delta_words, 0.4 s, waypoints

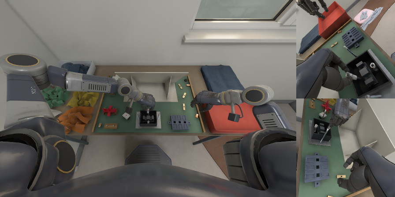R 266 485 240, 0 100 0, -82 0 57, 18, tips 15 24 125, 16 70 126, 6 43 74, -10 40 66, -21 39 59. L 1 564 268, 0 100 -1, -100 0 0, 3, tips 15 -33 124, 16 -57 126, 6 -44 67, -10 -42 59, -21 -41 54. Base. Head 0 58. Camera 1472, 0 85 53, 100 0 0

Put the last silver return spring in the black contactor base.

R right 0 close 1t500500500i500500500m500500500r500501499l500500500 L down 10 tipright 1 close 3t501495499i501505498m500500500r500500500l500500500 B500500500
